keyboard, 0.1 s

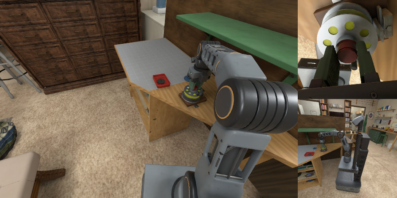R 243 400 475, 0 100 -1, 97 0 23, 29. Base. Camera 504, 0 73 69, 100 0 0

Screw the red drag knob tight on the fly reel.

> x10
